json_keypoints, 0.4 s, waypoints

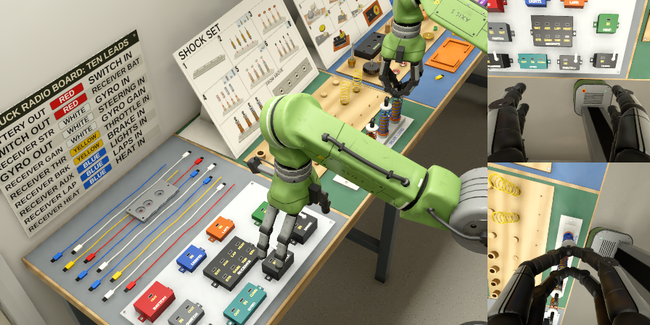R 517 -195 131, 0 0 -100, -97 -24 0, 1, tips 18 -8 146, 18 9 147, -18 6 146, -18 -4 146. L 472 311 152, 0 0 -100, 0 -100 0, 126, tips 18 74 147, 18 -74 147, -18 -74 147, -18 74 147. Base. Camera 117 815 910, 49 -54 -69, -79 -61 -8
{"right": {"points": [517.7, -194.8, 250.6, 527.3, -192.3, 130.6, 507.1, -197.3, 130.6], "thumb": [18.3, -7.7, 146.2], "index": [18.4, 9.1, 146.8], "middle": [-18.4, 6.1, 145.8], "ring": [-18.4, -3.6, 146.2]}, "left": {"points": [471.5, 311.0, 271.6, 471.6, 237.8, 151.7, 471.6, 383.9, 151.5], "thumb": [18.4, 74.0, 146.6], "index": [18.4, -74.1, 146.5], "middle": [-18.4, -74.1, 146.5], "ring": [-18.4, 74.1, 146.5]}, "base": [0.0, 0.0, 0.000]}

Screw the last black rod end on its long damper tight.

{"right": {"points": [533.4, -199.0, 250.8, 540.9, -205.7, 130.8, 526.0, -192.4, 130.8], "thumb": [18.3, 13.8, 134.5], "index": [18.4, -23.4, 127.0], "middle": [-18.4, -23.1, 127.6], "ring": [-18.4, 26.6, 126.0]}, "left": {"points": [471.4, 310.8, 271.6, 471.6, 237.6, 151.7, 471.6, 383.7, 151.5]}, "base": [0.0, 0.1, 0.000]}
